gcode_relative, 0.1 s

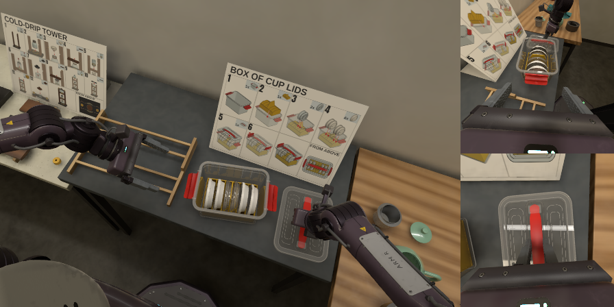R 507 -281 27, 30 4 -95, 13 -99 0, 22. L 429 152 186, 20 -76 -62, -97 -25 0, 105. Base. Camera 150 -119 944, 46 13 -88, 37 -93 6

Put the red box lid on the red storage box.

T1 G91 G1 X0.0 Y0.2 Z2.1 A0.0 B0.0 C0.0 S0.0
